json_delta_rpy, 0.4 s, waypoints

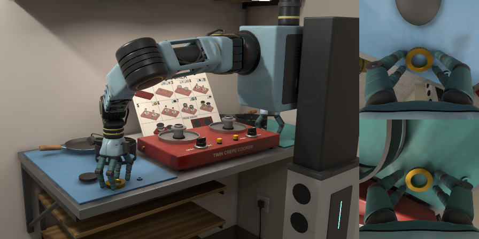R 374 -341 28, 0 0 -100, -81 -59 0, 58, tips 19 -37 131, 19 38 131, -19 38 131, -19 -37 131. L 295 445 27, -1 0 -100, 48 -88 0, 58, tips 19 37 131, 19 -37 131, -19 -37 131, -19 37 131. Base. Camera -664 938 464, 77 -59 -23, -60 -80 1

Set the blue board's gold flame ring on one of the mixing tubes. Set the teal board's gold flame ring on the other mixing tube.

{"right": {"position": {"x": -0.1, "y": 0.1, "z": -4.7}, "rotation": {"roll": 0.0, "pitch": -0.1, "yaw": 0.0}, "grip": 0.38, "thumb": {"thumb_x": 0.0, "thumb_y": 8.7, "thumb_z": 0.0}, "index": {"index_x": 0.0, "index_y": -8.5, "index_z": 0.0}, "middle": {"middle_x": 0.0, "middle_y": -8.5, "middle_z": 0.0}, "ring": {"ring_x": 0.0, "ring_y": 8.5, "ring_z": 0.0}}, "left": {"position": {"x": 0.9, "y": -0.2, "z": -5.2}, "rotation": {"roll": 0.0, "pitch": -0.2, "yaw": 0.0}, "grip": 0.37, "thumb": {"thumb_x": 0.0, "thumb_y": -8.8, "thumb_z": 0.0}, "index": {"index_x": 0.0, "index_y": 8.5, "index_z": 0.0}, "middle": {"middle_x": 0.0, "middle_y": 8.5, "middle_z": 0.0}, "ring": {"ring_x": 0.0, "ring_y": -9.9, "ring_z": 0.1}}, "base": {"forward": -0.2, "left": -0.1, "turn_left": 0.0}}
